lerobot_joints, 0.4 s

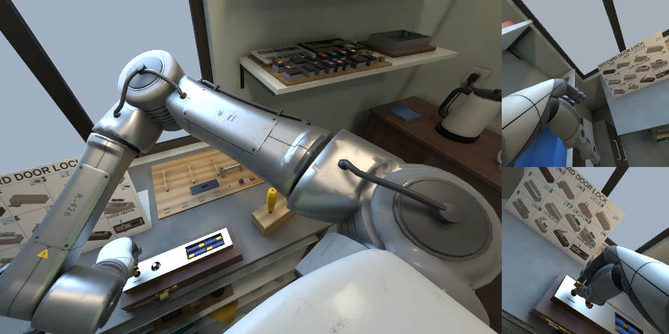R joints 99 10 -97 110 -121 93 -42, 429 85 133, 6 -1 -100, 97 -23 6, 2, tips 17 42 134, 26 60 135, 8 59 135, -11 46 60. L joints -16 86 59 129 95 -95 33, 405 514 466, 0 0 -100, -100 0 0, 104, tips 9 10 133, 25 -112 135, 7 -113 135, -11 -113 131. Torso joints 724. Base. Head -39 46. Camera 117 -47 664, 54 -44 -72, -63 -78 0
{"right_j1.pos": 99.4, "right_j2.pos": 10.0, "right_j3.pos": -97.4, "right_j4.pos": 110.0, "right_j5.pos": -121.3, "right_j6.pos": 92.8, "right_j7.pos": -41.7, "right_grip.pos": 2, "right_thumb_x.pos": 17.1, "right_thumb_y.pos": 41.6, "right_thumb_z.pos": 133.7, "right_index_x.pos": 26.2, "right_index_y.pos": 59.7, "right_index_z.pos": 135.5, "right_middle_x.pos": 7.5, "right_middle_y.pos": 59.3, "right_middle_z.pos": 135.3, "right_ring_x.pos": -10.7, "right_ring_y.pos": 46.3, "right_ring_z.pos": 60.3, "left_j1.pos": -15.9, "left_j2.pos": 85.7, "left_j3.pos": 58.6, "left_j4.pos": 129.2, "left_j5.pos": 94.6, "left_j6.pos": -94.7, "left_j7.pos": 32.6, "left_grip.pos": 100, "left_thumb_x.pos": 8.8, "left_thumb_y.pos": 9.9, "left_thumb_z.pos": 133.1, "left_index_x.pos": 24.9, "left_index_y.pos": -112.5, "left_index_z.pos": 134.8, "left_middle_x.pos": 6.5, "left_middle_y.pos": -112.6, "left_middle_z.pos": 135.3, "left_ring_x.pos": -11.4, "left_ring_y.pos": -113.3, "left_ring_z.pos": 131.3, "t1.pos": 724.0, "forward.pos": 0.0, "left.pos": 0.0, "turn_left.pos": 0.0, "pan.pos": -38.9, "tilt.pos": 45.8}

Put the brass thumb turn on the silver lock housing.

{"right_j1.pos": 98.6, "right_j2.pos": 8.7, "right_j3.pos": -98.9, "right_j4.pos": 109.6, "right_j5.pos": -123.0, "right_j6.pos": 93.1, "right_j7.pos": -40.4, "right_grip.pos": 0, "right_thumb_x.pos": 18.8, "right_thumb_y.pos": 60.8, "right_thumb_z.pos": 126.4, "right_index_x.pos": 24.1, "right_index_y.pos": 50.7, "right_index_z.pos": 132.2, "right_middle_x.pos": 6.0, "right_middle_y.pos": 50.6, "right_middle_z.pos": 130.4, "right_ring_x.pos": -10.6, "right_ring_y.pos": 45.5, "right_ring_z.pos": 60.9, "left_j1.pos": -15.9, "left_j2.pos": 85.7, "left_j3.pos": 58.6, "left_j4.pos": 129.2, "left_j5.pos": 94.6, "left_j6.pos": -94.7, "left_j7.pos": 32.6, "left_grip.pos": 100, "left_thumb_x.pos": 8.8, "left_thumb_y.pos": 9.9, "left_thumb_z.pos": 133.1, "left_index_x.pos": 24.9, "left_index_y.pos": -112.5, "left_index_z.pos": 134.8, "left_middle_x.pos": 6.5, "left_middle_y.pos": -112.6, "left_middle_z.pos": 135.3, "left_ring_x.pos": -11.4, "left_ring_y.pos": -113.3, "left_ring_z.pos": 131.3, "t1.pos": 724.0, "forward.pos": 0.2, "left.pos": -0.1, "turn_left.pos": 0.0, "pan.pos": -38.8, "tilt.pos": 45.8}
